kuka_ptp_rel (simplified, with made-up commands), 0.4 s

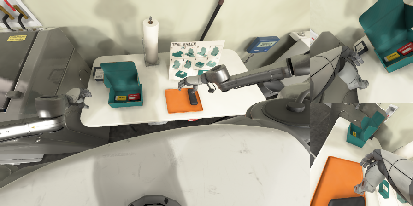R joints 53 84 -106 114 -12 1 72, 457 -323 885, 2 2 -100, 55 83 3, 72, tips 11 7 134, 25 95 136, 7 95 136, -11 96 132. L joints 47 84 -94 134 0 -53 101, 488 316 946, 7 0 -100, -100 5 -7, 59, tips 12 -13 134, 25 -88 135, 7 -89 135, -11 -89 131. Torso joints 827. Base. Head -13 64. Camera 115 -14 1505, 43 -10 -90, -23 -97 0

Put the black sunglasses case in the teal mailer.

R: PTP_REL {A1 -0.04, A2 -0.80, A3 -0.94, A4 -12.78, A5 -2.50, A6 20.48, A7 -11.13}
R: GRIP(72.4)
L: GRIP(59.0)
